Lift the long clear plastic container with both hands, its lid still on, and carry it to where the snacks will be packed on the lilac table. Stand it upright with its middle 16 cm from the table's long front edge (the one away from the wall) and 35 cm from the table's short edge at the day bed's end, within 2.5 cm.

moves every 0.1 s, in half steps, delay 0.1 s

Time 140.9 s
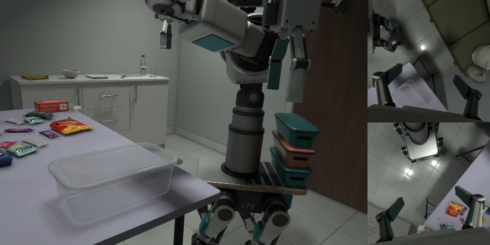C515 R480504561500600500491500400144e497447643 L548522377500600500491500400144e487469435

hold
R500508500 L500506500
R497526500500500497500e492518501 L497520500500500497500e493518499
R494548500e482536503 L497538500e485538495
R494560500e476548503 L496552502e482550493
R496558499e476548506 L497554500e485550487
R503540500e480540504 L503546500e489542482
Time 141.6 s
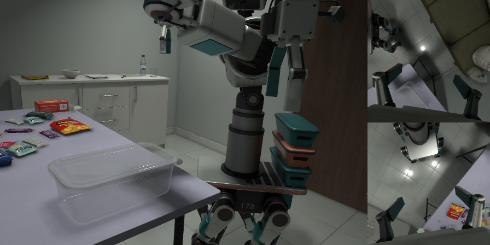C515 R479513561502600500491500400144e493454644 L547529378502600500491500400144e485476434

R508516499500500503500e490524502 L506528500500500503500e498524485
hold
hold
hold
hold
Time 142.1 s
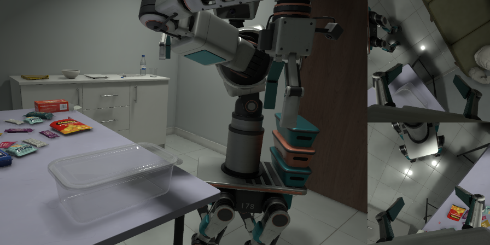C515 R480515561500600500491500400144e492456644 L547532377500600500491500400144e484479432

hold
hold
R501514480493500502460 L486510498507496504460
R500528455485500502460 L471522496516492509460
R499550425475500502460 L448538492526486512460
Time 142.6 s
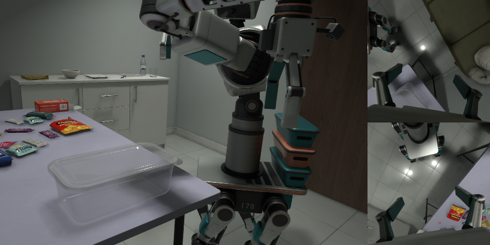C515 R480516559500600498491498400144e491458644 L547533377499600502492502400135e485478432

R499560404469500502460 L436548492534482516460
R500566394465500501460 L428552491538480517460
R499568388462500501460 L426554491540478518460
R499570385460498503460 L426554491540478518467
R498570387459498504460 L426552491540478518500
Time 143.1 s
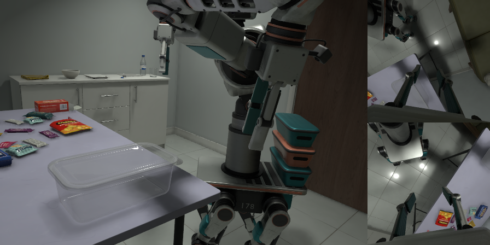C515 R480529540498597477491477403057e482474638 L533543376487596526504526404045e493473425

R501568387458500503500 L428550491540478518500
R501568387458500503500 L430548489538478520500
R499568385456500502500 L431548491538478520500
R498568387455500503500 L434546490538478520500
R499568388455500503500 L436544492540478518500
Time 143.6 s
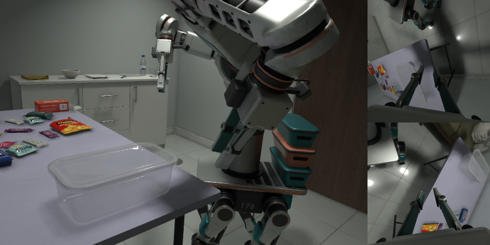C515 R479543516497587450493450414030e475494632 L518554374470582548513554417030e508472414

R499568391454500505500 L438542492540478518500
R500564394454500505500 L441540491540478518500
R499562398454500505500e508642475 L444538491538478520500e573560447
R499558404454500505500 L447534491538476520500e563568454
R499554409452500503500 L451532492540476518500e557578459
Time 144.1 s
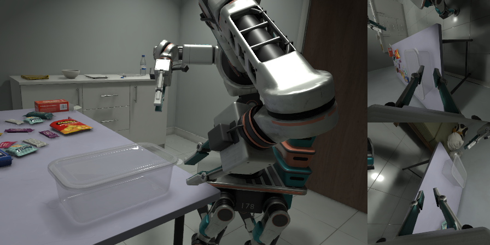C515 R479557492495564424495424436030e475520626 L505563372450558564515579440030e524482402

R498550416452500503500 L456530493540476518500e556580463
R499546425454500505500 L458526493540478518500e552584468
R497540434454500505500 L463522494540478518500e553582472
R499536441454500505500 L468520494540478518500e552580476
R498532451454500505500 L473516495540476518500e553576485
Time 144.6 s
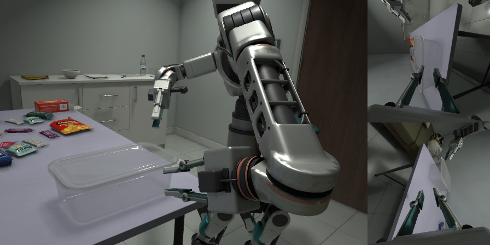C515 R479566478494539408497408461030e484548622 L497568371435535568512593464030e535499395

R499526459454500505500 L477512496540476518500e547572488
R499518470455500503500 L483508496538478520500e542564494
R500512479458500503500 L487506497535480517500
R499506489466502502500 L493504496528484514500
R498502493475502502500 L496502499522488511500
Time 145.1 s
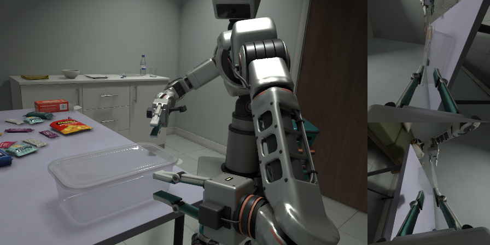C515 R479570470494507400500400493030e493563619 L493570370422506562503600494030e543512394

hold
L500500500
R500500500497500500500
hold
hold
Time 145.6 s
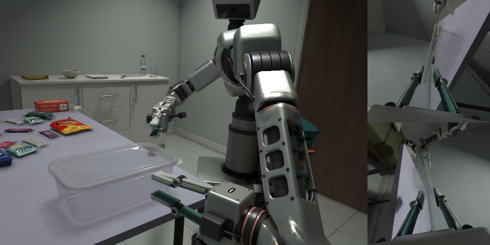C515 R479570470493500400500400500030e494565618 L493570370420500560500600500030e545514394

hold
L483502517500500497500
R500502497 L465504534
Re501500498 L448504548500498497500e456452504
R500502494 L443504551498498496500
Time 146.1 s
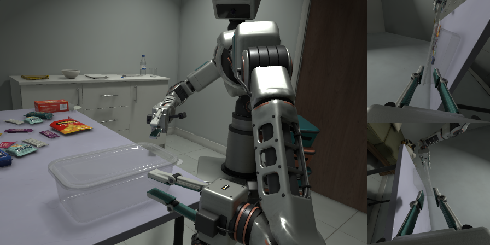C515 R478570469493500400500400500030e494565618 L488570374420500560500600500030e541510394

L449504543
L458502533498500499487
R501500498 L474502520
R501500498 L485500511
hold
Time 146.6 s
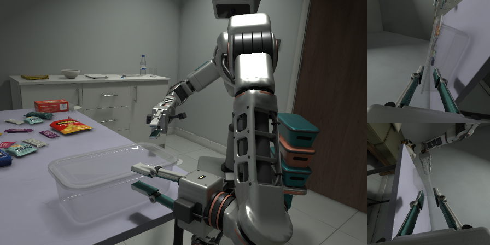C515 R479570469493500400500400500030e495565617 L480571381419501559501600499018e535504395

hold
hold
L500502500500500497491
hold
hold
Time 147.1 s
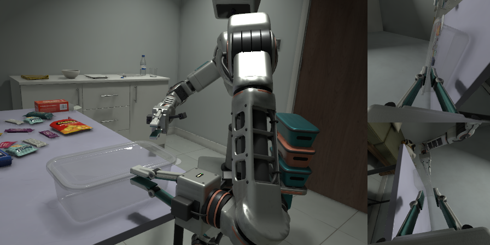C515 R479570469493500400500400500030e495565617 L480570381419502559501600499010e535503395

hold
L502506501
L501506514498500499497
L502506531
L505506549
L506506563
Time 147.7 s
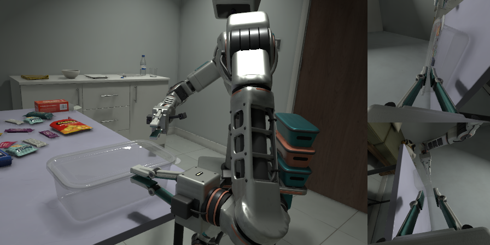C515 R479570469493500400500400500030e495565617 L480570385419501559501600499009e532501396

L506506572
R498500499 L507506577
R498500490 L507506577
R498500477 L507506575
R498500466 L507506565
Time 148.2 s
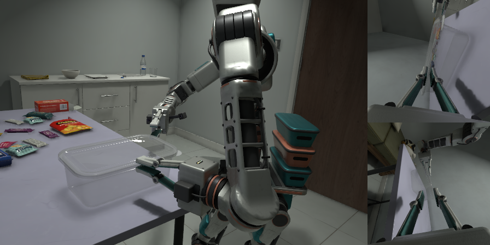C515 R479570468494500400500400500031e494564616 L481570398419501558501600499009e525494399

R496502459 L505506555
R496500456 L504506535
R497502458501500498486
R498500466
R498500475 L503506503
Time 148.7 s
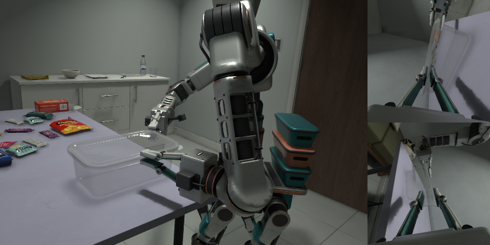C515 R478570459494500400500400500028e494561608 L481570407419501559501600499009e522492400

hold
R501502487500500500487
hold
hold
hold
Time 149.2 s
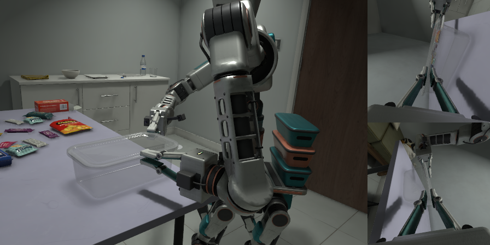C515 R477570459493500400500400500012e494561607 L481570406419501558501600499009e522492400

hold
hold
hold
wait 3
R502492491 L502496504
R501478493 L500482506
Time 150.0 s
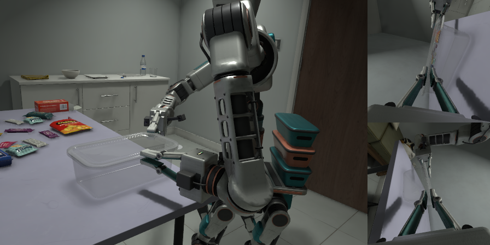C515 R477570459493500400500400500011e494562607 L481570406419502558501600499009e522492400

R496452499 L497456513
R488426511 L486430525500504500500
R474412533 L469414548
R456414554 L451416569
R436434577 L433436590
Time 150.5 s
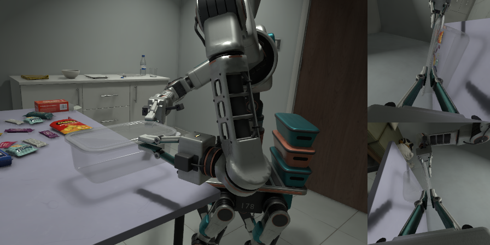C515 R472556465493501400499400499010e489556613 L476556413418503558502600499009e516479406

R424462590 L422464605
R423506592499498502497 L418508606
R428542586 L423544600
R446566565 L442568579
R463572542e494484516 L460574558e452564506
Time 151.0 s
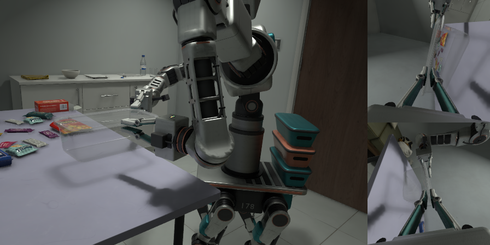C515 R458559482494500400500400500010e480540628 L462559430419502558502600499009e503477415

R482566521e506514500 L478566534
R492554506e508522494 L489554522
R498538499e508524491 L495538515
R501524496e505516491 L499526510
R503512500e504510498
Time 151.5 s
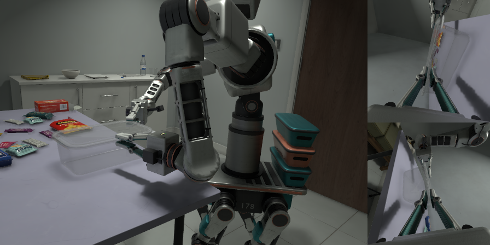C515 R455569486494501400500400499009e480542629 L460569434419502558502600499009e499487414

R503504505e503506505
R503504505e502504507
Re502502504
hold
hold
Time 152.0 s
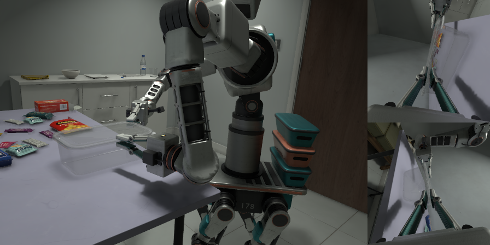C515 R456570487494500400500400500009e481543630 L460570435419501559501600499009e499487414

hold
R500502500498500499520 L500506500500502497521
hold
hold
L497500500
R502498504 L501496498
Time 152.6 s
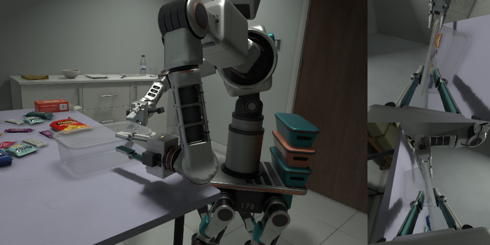C515 R456570487493500400500400500030e481544630 L460570435420502560502600499030e499488414

R503500518 L514498491
R501500535 L528498480
R503492561 L549492465
R506480579 L563480454
R506466587 L570466450
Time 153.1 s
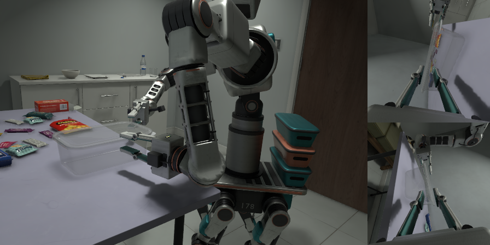C515 R456569495493500400500400500030e482543638 L466569430420503560502600499030e503487411

R506452582 L568452453
R505448565500498500500 L554448462
R503452545 L536454473
R500470524 L519470485
R499486510
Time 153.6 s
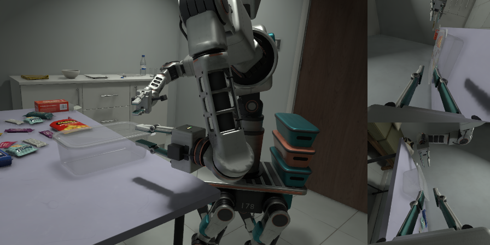C515 R457559508494500400500400500030e482535652 L477559422420503560503600499030e510480409

R500496503
hold
hold
hold
L500500500
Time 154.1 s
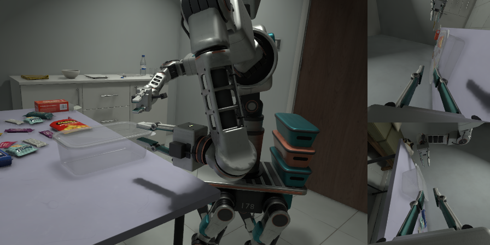C515 R457559508494500400500400500030e482535652 L477559422420502560502600499030e510480409

hold
hold
hold
hold
hold
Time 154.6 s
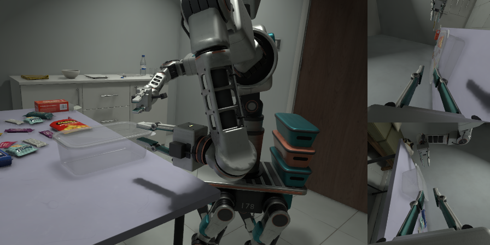C515 R457559508494500400500400500030e482535652 L477559422420502560502600499030e510480409

done
